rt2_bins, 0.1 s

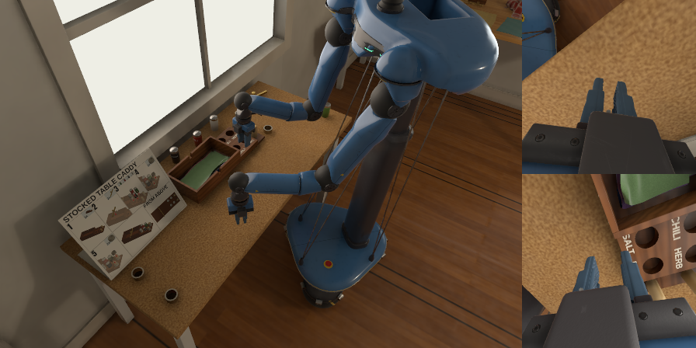R 457 -213 893, 0 1 -100, 57 -82 0, 32. L 538 169 834, 0 0 -100, 100 0 0, 17. Base. Camera 647 1031 2050, -14 -66 -74, -98 20 1

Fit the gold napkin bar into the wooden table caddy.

0 124 114 128 128 127 113 169 128 128 128 128 128 128 209 128 128 128
